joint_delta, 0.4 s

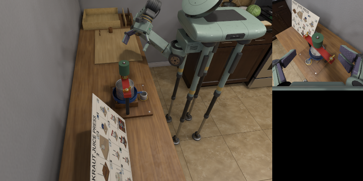R joints 35 113 -33 106 -78 99 41, 587 214 373, 50 51 -70, 71 -70 1, 120. Torso joints 611. Base. Camera 709 1066 907, -11 -69 -71, -99 15 1

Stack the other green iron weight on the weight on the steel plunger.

R507503512501511509501500 B500500500
